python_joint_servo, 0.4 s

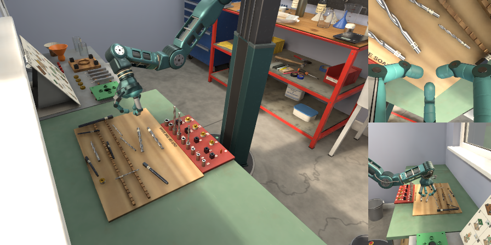R joints -20 38 74 43 -112 98, 511 228 87, 1 0 -100, 48 -88 0, 24, tips 0 -20 137, 17 10 137, -17 10 136. Torso joints 631. Base. Camera 508 1084 657, -20 -78 -60, -97 24 1
arm.servo_j([-0.344, 0.655, 1.289, 0.748, -1.946, 1.703])
arm.gripper.move(0.024)
arm.move_thumb(0.000, -0.020, 0.137)
arm.move_index(0.017, 0.010, 0.137)
arm.move_middle(-0.017, 0.010, 0.136)
torso.move(0.631)
base.move(0.000, 0.000, 0.000)

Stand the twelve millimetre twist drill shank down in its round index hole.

arm.servo_j([-0.574, 0.652, 1.262, 0.742, -1.931, 1.680])
arm.move_thumb(0.000, -0.020, 0.136)
arm.move_index(0.018, 0.010, 0.137)
